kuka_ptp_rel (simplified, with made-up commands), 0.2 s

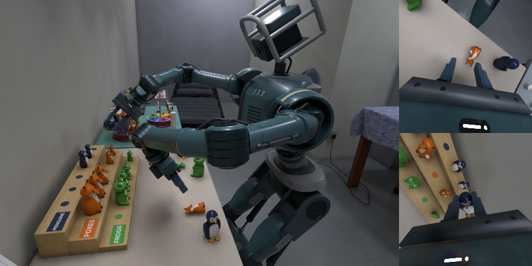R joints 99 29 -95 92 -123 66 -16, 632 -90 223, 71 8 -70, 70 -8 71, 29. L joints 96 35 -107 92 -60 91 -106, 391 153 93, -49 -5 -87, -33 94 14, 43. Torso joints 321. Base. Camera 442 837 558, -15 -91 -38, -99 15 3

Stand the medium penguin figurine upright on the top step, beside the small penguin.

R: PTP_REL {A1 -2.07, A2 -5.90, A3 2.80, A4 -6.05, A5 -4.04, A6 1.50, A7 15.65}
R: GRIP(19.4)
L: PTP_REL {A1 -3.95, A2 1.30, A3 0.44, A4 -1.29, A5 1.03, A6 3.38, A7 -12.25}
